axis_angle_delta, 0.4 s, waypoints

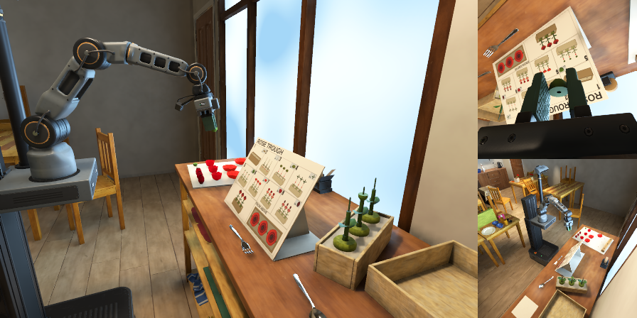R 601 -170 326, 21 -9 -97, 42 91 0, 24. Base. Camera 306 -1140 500, 37 88 -28, 92 -39 0

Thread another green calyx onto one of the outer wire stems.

position: 0.1 -0.1 -0.1; rotation: 0.11 0.99 -0.03 0.2; gripper: 0.0
base: 0.0 0.0 -4.6
